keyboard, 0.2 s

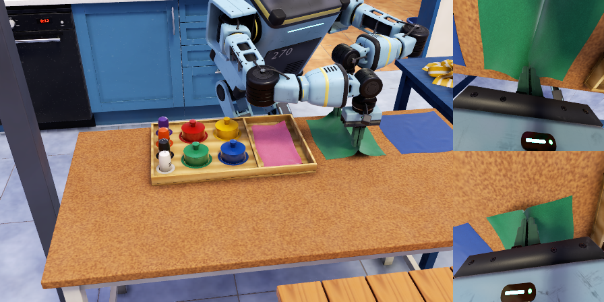R 416 792 1201, 1 100 0, -100 0 -9, 2. L 395 792 1399, 0 100 -1, -100 0 -8, 2. Base. Camera 838, 0 57 82, 100 0 0

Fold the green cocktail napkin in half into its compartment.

R> r19 L> r20
